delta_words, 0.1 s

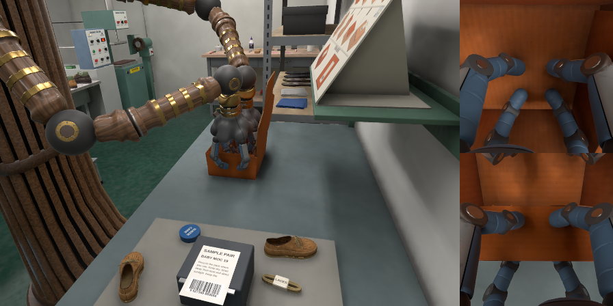R 0 442 844, 4 99 16, 51 12 -85, 49, tips 0 -35 177, 37 0 177, 0 34 177, -34 0 177. L 43 479 989, 0 100 0, -51 0 86, 45, tips 0 32 179, 33 -1 179, 0 -33 179, -32 -1 179. Base. Camera 500, -2 44 90, 100 4 0

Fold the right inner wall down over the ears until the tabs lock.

R down 12 near 1 tipnear 3 close 7t500503499i497500499m500496499r503499499 L left 2 down 11 away 1 tipaway 0 open 6t500503502i501501501m502496501r499499501 B500500500
